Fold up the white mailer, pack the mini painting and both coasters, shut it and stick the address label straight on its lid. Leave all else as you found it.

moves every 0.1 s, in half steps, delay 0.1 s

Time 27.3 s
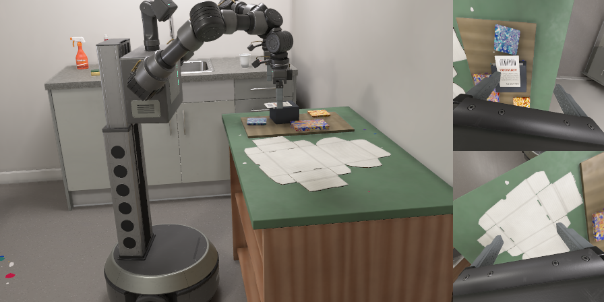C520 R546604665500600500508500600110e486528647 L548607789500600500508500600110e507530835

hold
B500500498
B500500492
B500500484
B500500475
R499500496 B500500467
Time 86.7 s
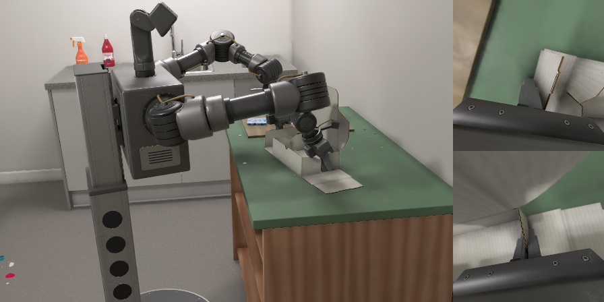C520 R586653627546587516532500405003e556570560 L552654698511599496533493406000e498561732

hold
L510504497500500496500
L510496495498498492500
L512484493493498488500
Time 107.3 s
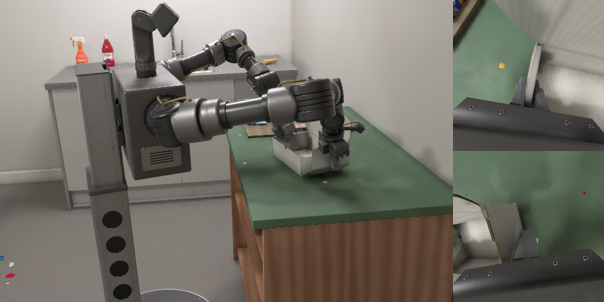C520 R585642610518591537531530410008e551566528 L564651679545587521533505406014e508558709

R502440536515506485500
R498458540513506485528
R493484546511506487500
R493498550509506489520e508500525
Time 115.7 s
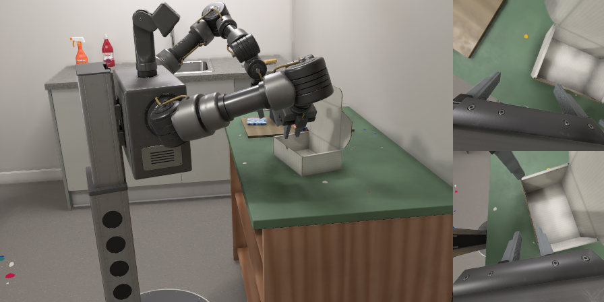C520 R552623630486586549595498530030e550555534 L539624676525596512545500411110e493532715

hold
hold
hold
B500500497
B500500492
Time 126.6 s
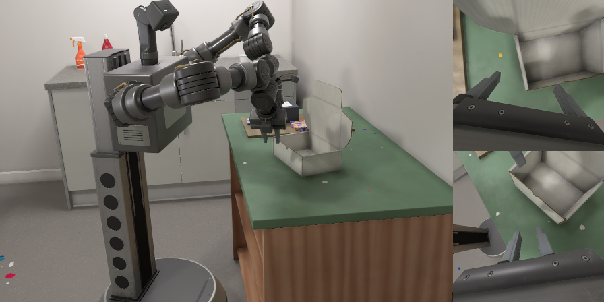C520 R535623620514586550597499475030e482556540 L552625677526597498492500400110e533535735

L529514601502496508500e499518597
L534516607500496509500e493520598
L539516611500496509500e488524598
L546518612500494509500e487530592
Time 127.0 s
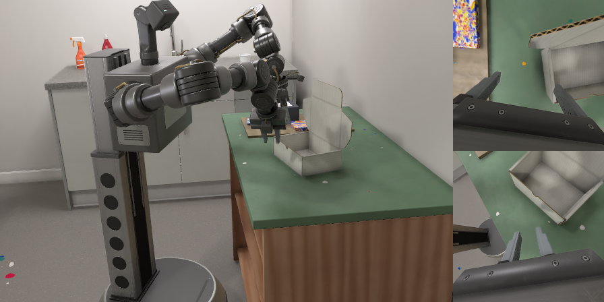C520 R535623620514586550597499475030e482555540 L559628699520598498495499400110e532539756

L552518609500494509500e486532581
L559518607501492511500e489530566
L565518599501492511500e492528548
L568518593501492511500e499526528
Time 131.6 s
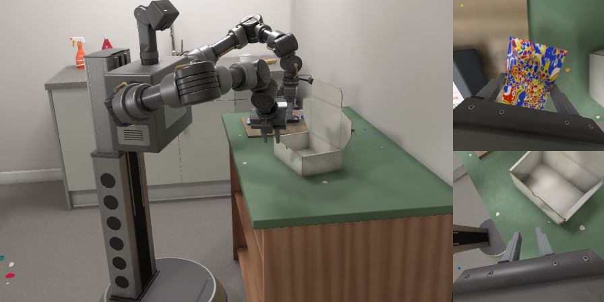C520 R535623620514586550597499475030e482556540 L558632720501600500469501405089e529546772

L432478394499546503500e516468429
L451484383499548503500e523472409
L467488376498550501500e524476395
L494494370500548500500e523482382
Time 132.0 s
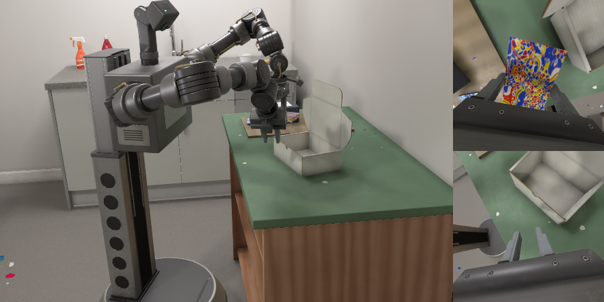C520 R535623620514586550597499475030e482555540 L548628700500600500443500418089e533540754

L516498369500548500500
L538504371498546501500
L552506375498546501500
L561510384500542500500
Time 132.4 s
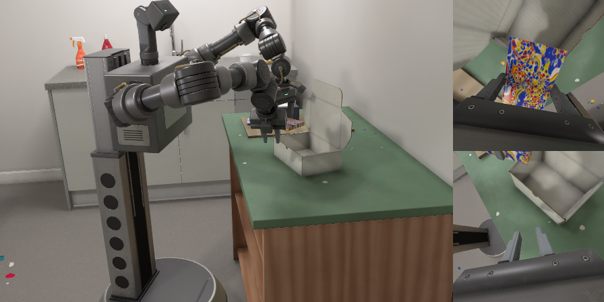C520 R535623620514586550597499475030e482555540 L552628675500600500419500441089e537540729

L567512390499538498500
L565514407499532498500
L559516426499526498500
L538518458499514498500
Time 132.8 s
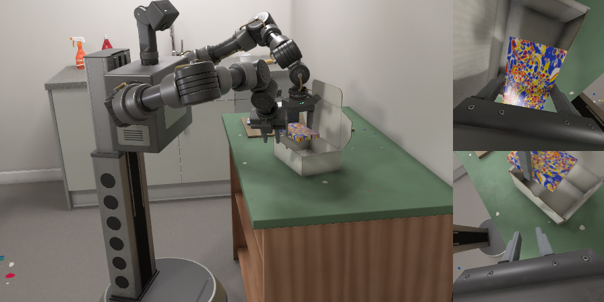C520 R535623620514586550597499475030e482555540 L565631654499600501407500463089e535545704

L517518486
L505512502
hold
hold
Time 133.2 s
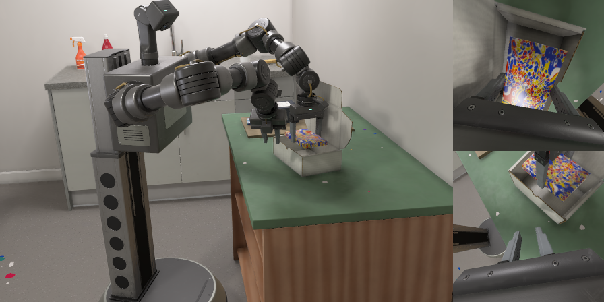C520 R535623620514586550597499475030e482555540 L568634650500600500406500467089e535548702

L500500500
hold
L499512503
L499532503
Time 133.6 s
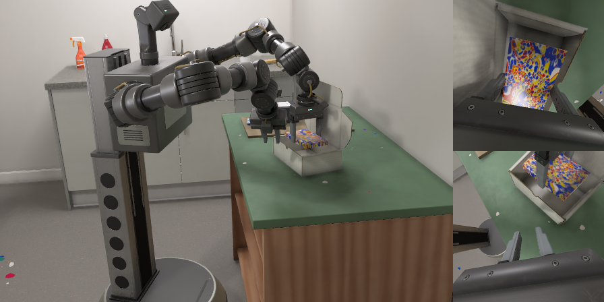C520 R535623620514586550597499475030e482556540 L568634650500600500406500467089e536548702

L500552500
L500564500
L499562498
L498556501
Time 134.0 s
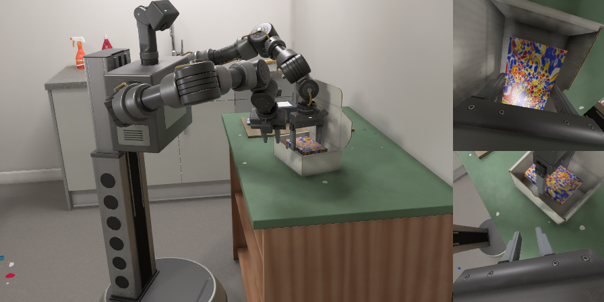C520 R535623620514586550597499475030e482556540 L568645650500600500406500467089e539555702

L500542500
L498530501
L500518500
L500512500
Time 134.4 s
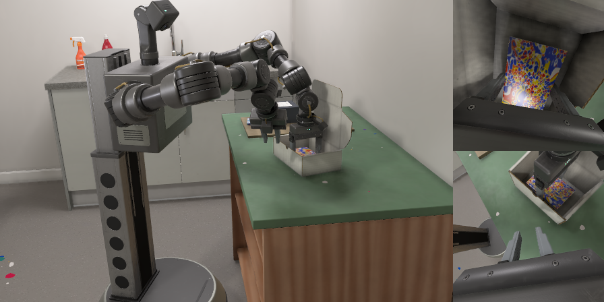C520 R535623620514586550597499475030e482555540 L568653650500600500406500467089e540560701

L500506500500502500516
hold
L500500500500500500500
hold
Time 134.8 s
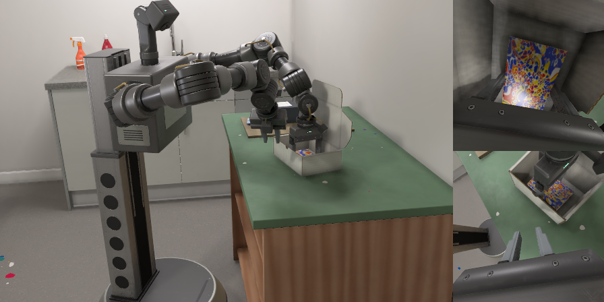C520 R535623620514586550597499475030e482556540 L568654650500600500405500467102e540561701

hold
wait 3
L498488501
L498474501
L500454500
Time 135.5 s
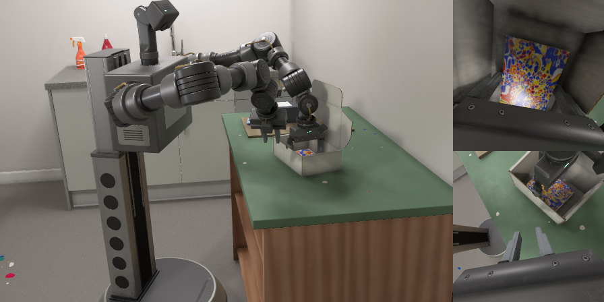C520 R535623620514586550597499475030e482556540 L568653650500600500406500467105e540559701

L500438500e485454502
L500424500
L496420505
L481428520500498500500
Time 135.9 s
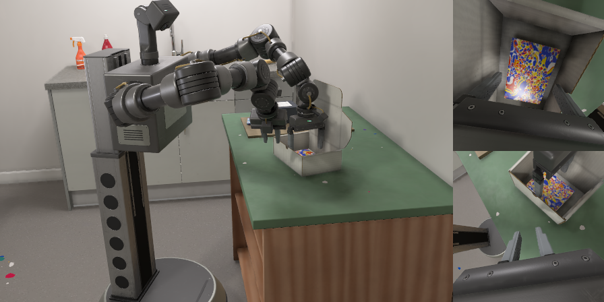C520 R535623620514586550597499475030e482555540 L568640650500600500406500467105e536549702

L466442537500496500500
L454458558498492501500
L450466571498490501500
L452472586498488501500
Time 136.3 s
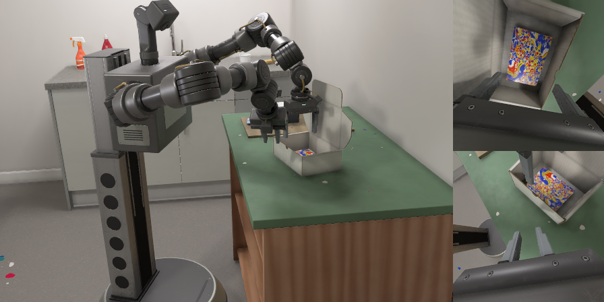C520 R535623620514586550597499475030e482555540 L561629658500600499407500464105e536541717

L454478594498486501500
L463486603498482501500
L474490613497478499503e486488618
L488494621497474499500
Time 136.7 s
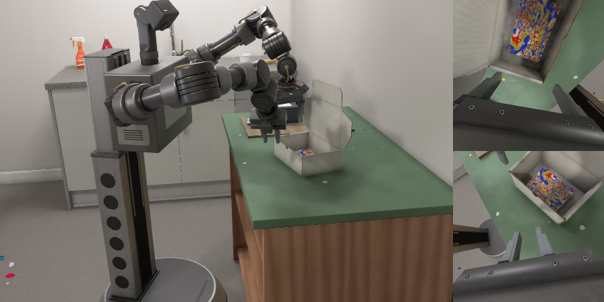C520 R535623620514586550597499475030e482555540 L553625678501600498411500454105e535537740

L500496628497470499500
L517500628497468499500
L534504630499464498500
L546506628498462497500e467522601
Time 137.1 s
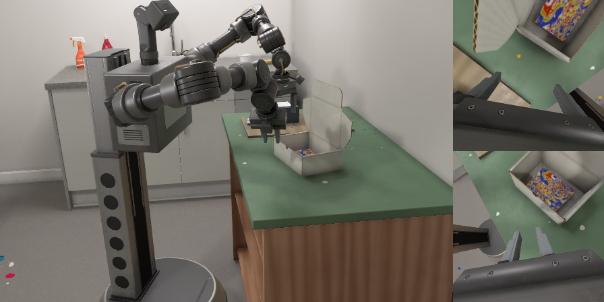C520 R535623620514586550597499475030e482555540 L554625703503600496423500436108e529540765

L555506627498458497500e466524590
L562508623498458497500e469528577
L568510622498456497500e474532565
L572514620499456494500e480530550
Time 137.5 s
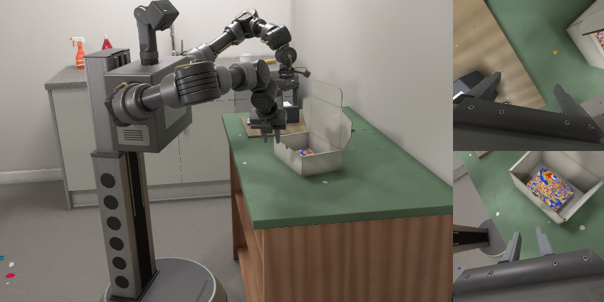C520 R535623620514586550597499475030e482556540 L565626729506600495445499417108e523546781

L576516620499456494500e486530540
L579516616499456494500e494526526
L580518615499456494500e502524512
L582520614501460493500
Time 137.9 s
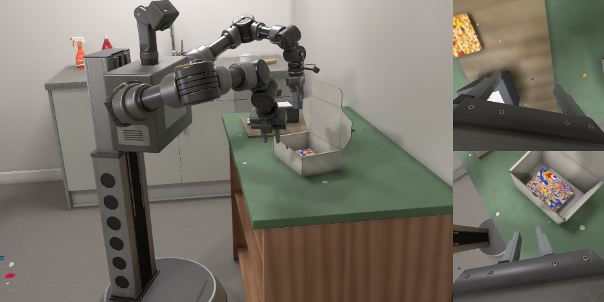C520 R535623620514586550597498475030e482555540 L580629753511599496473499404108e521552787

L580522611502462495500
L576522604502464495500
L572520597503468494500
L566518585503472494500
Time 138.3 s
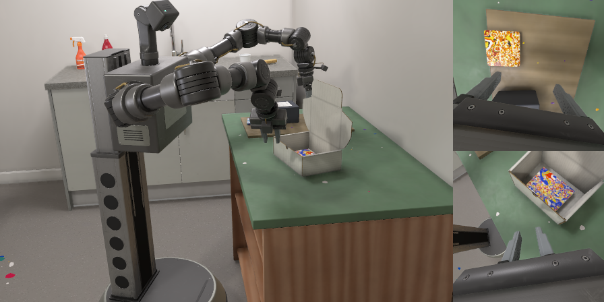C520 R535623620514586550597498475030e482556540 L596634775515599499499499400108e526557784

L554514568502478495500
L533508539501488497500
hold
L503498498
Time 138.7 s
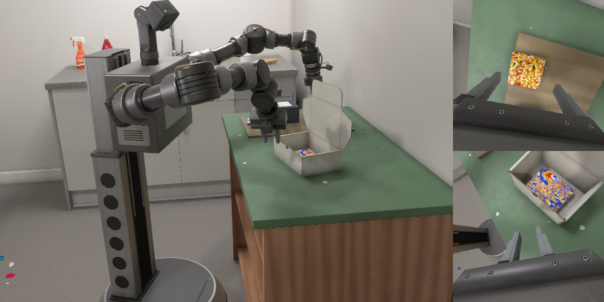C520 R535623620514586550597499475030e482556540 L605637787516599501512499401108e531561779

hold
hold
L499522503
L498544505500498500500e500536516
